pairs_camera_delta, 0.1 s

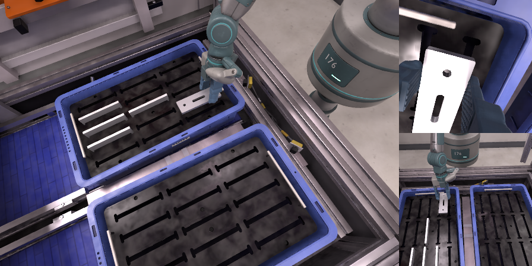R 45 -120 698, -5 57 82, 45 75 -49, 50. Camera 1460, -4 -41 -91

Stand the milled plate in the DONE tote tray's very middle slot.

position x=+5 y=+4 z=-42 rotation rx=-3.2 ry=+5.7 rz=+4.8 grip=-10
